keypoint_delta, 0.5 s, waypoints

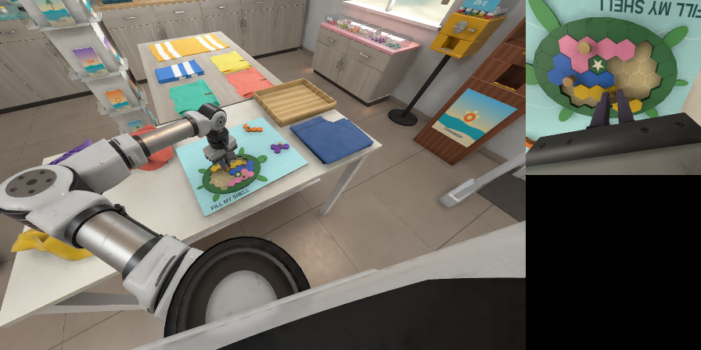R -147 535 439, 0 100 0, -67 0 -74, 14. Camera 577, 0 81 59, 100 0 0

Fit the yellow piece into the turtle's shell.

R500504500507500508493500492
